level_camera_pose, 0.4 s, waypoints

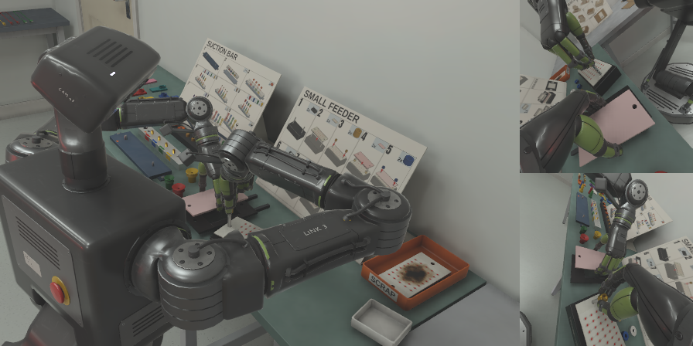R -38 649 971, 0 100 1, -6 -1 100, 9, tips 16 33 124, 24 56 125, 6 59 125, -10 43 56, -22 41 51. L -88 720 1107, -4 100 -4, -56 1 83, 79, tips 16 -1 125, 21 -95 125, 4 -96 126, -12 -96 122, -27 -91 108. Base. Camera 1563, 2 50 87, 100 -5 0
R490662493500600501494499600009t500500500i500500500m500500500r500500500l500500500 L478680527496600496444501583079t500500500i500500500m500500500r500500500l500500500 B500500500

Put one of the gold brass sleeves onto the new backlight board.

R490669493500600501494499600000t501510497i499494498m500494498 L478680527496600496444501583065t500487501i500507501m500504500r500502500l499499499 B500500501
